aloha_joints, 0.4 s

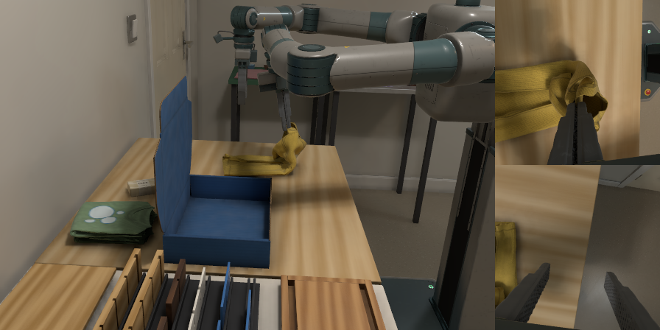R joints 92 34 -88 89 -89 93 -125, 668 -196 165, 0 0 -100, 0 -100 0, 79. L joints 86 18 -84 101 97 -95 -1, 523 10 136, -17 -1 -98, -98 -9 17, 2. Torso joints 699. Base. Camera 581 1382 557, 4 -93 -37, -100 -5 3
[1.496, 0.318, -1.475, 1.765, 1.685, -1.663, -0.025, 0.01, 1.606, 0.592, -1.538, 1.552, -1.548, 1.625, -2.179, 0.61, 0.699, 0.000, 0.000, 0.000]

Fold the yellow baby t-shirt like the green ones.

[1.521, 0.302, -1.450, 1.643, 1.738, -1.710, -0.120, 0.01, 1.606, 0.592, -1.538, 1.553, -1.547, 1.625, -2.179, 0.61, 0.699, 0.000, 0.000, 0.000]
